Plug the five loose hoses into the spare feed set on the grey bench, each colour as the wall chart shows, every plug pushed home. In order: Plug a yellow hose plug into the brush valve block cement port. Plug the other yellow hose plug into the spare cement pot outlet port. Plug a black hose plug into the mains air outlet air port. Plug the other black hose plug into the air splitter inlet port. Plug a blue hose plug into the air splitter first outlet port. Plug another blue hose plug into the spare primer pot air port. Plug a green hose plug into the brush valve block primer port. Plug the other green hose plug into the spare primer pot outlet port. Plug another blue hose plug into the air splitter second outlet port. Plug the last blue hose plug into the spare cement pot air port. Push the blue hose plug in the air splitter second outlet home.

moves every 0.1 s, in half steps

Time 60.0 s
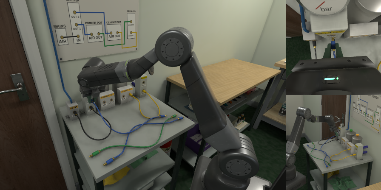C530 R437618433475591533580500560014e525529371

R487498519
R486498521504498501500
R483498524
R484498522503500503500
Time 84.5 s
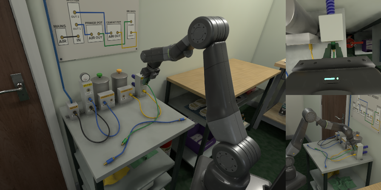C530 R507616490475591534580500560013e556522393

hold
hold
hold
hold
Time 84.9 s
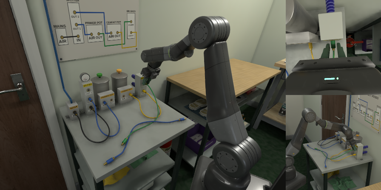C530 R508616489475591533580500560023e556522393

hold
R503486492
R510464484500498500500
R513450471500490500500
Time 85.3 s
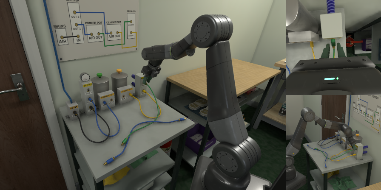C530 R509611487475591532579500561023e557520391

R513452453500476500500
R508464441500468500500
R503478433500464500500
R495490426500462500511
